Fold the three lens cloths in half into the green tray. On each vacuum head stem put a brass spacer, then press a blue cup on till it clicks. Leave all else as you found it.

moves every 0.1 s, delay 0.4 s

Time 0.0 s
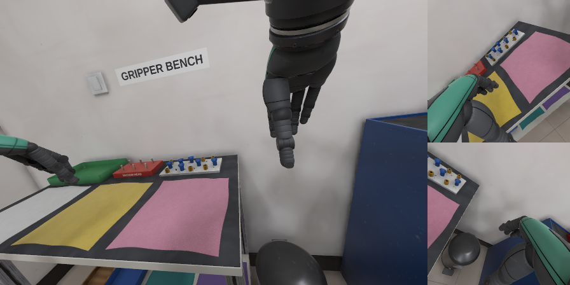C518 R523518304500600501529499596096t515488623i521606624m504606625r487607622l472604602e587498240 L421525298500600500470500405096t515512623i521394624m504394625r487393622l472396602e370536235 E520491

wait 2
R500501500 Le499497496
L500501500e498495491
Re501493497 Le498491489
Re502492497 Le497489487
R500501500e502489495 Le497486485
Re502486494 L500500500e497483482
Re502486494 L500502500e497482482
Re501483493 Le496479481
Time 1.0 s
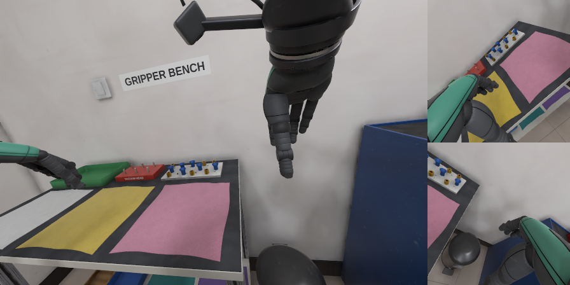C517 R524521306500600501529499596096t515488623i521606624m504606625r487607622l472604602e588500241 L421528300500600500470500405096t515512623i521394624m504394625r487393622l472396602e370538234 E520491

R500502500e501483493 Le496478481
Re501482493 Le496476481
Re500481493 L500501500e496475481
Re499480493 Le496474483
R500501499e499480493 Le497474484
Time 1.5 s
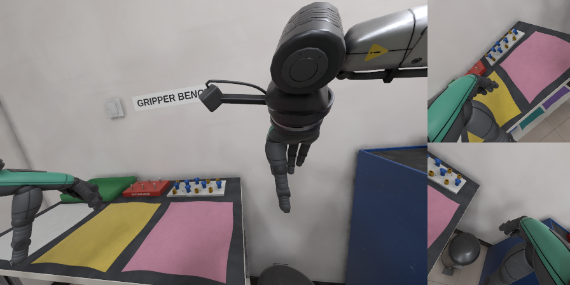C513 R527537313500600501530499595096t515488623i521606624m504606625r487607622l472604602e591508245 L425544308500600500468500405096t515512623i521394624m504394625r487393622l472396602e370545234 E520491

Re499481493 L499500500e497474486
Re498482494 Le497474488
R500499500e498482495 L500499500e497474489
Re498483495 Le497476490
Re498485496 Le498477492
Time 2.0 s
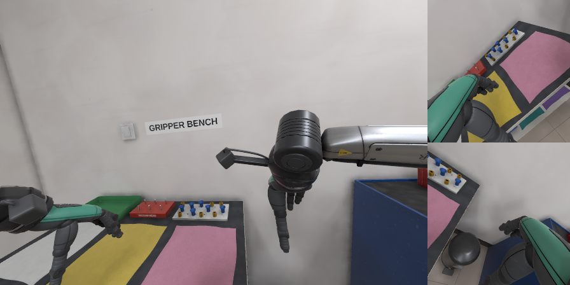C508 R530554322500600501531499595096t515488623i521606624m504606625r487607622l472604602e593514249 L428561317500600500467500405096t515512623i521394624m504394625r487393622l472396602e371548235 E520491

R500500499e498487496 Le498481494
Re498488497 L500499500e498483496
Re498488497 L500498500e499484497
Re498491498 Le499487497
R500500499e499495499 L499500499e500493499
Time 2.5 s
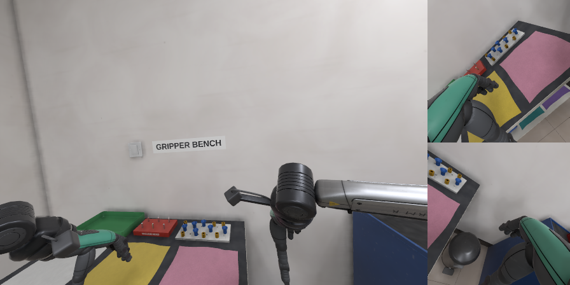C504 R533570329500600500532500595096t515488623i521606624m504606625r487607622l472604602e595522254 L431577326500600500467500406096t515512623i521394624m504394625r487393622l472396602e372551239 E520491

Re499495499 Le500496499
hold
hold
hold
hold
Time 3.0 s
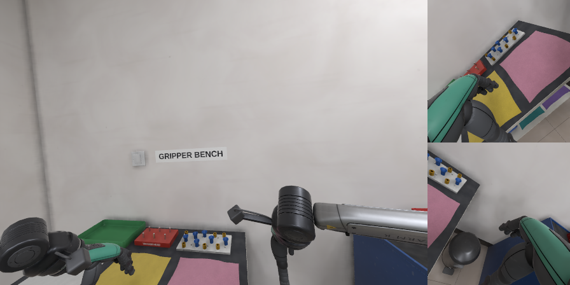C502 R535578333500600501532500595096t515488623i521606624m504606625r487607622l472604602e595525256 L433584330500600500466500406096t515512623i521394624m504394625r487393622l472396602e373552241 E520491

E500504
E497523
E493554
E489588
L500499500 E486615
E485626
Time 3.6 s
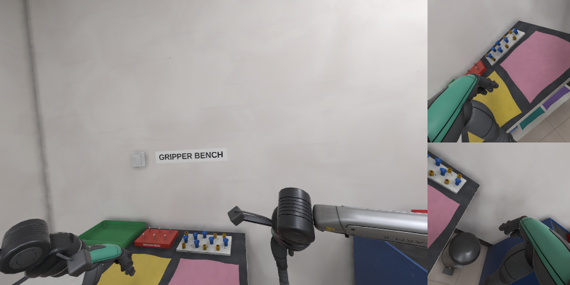C503 R535578333500600501532500595096t515488623i521606624m504606625r487607622l472604602e595524256 L433585330500600500466500406096t515512623i521394624m504394625r487393622l472396602e373552241 E520491

E485620
E488596
L500499500500500501500 E492560
hold
hold
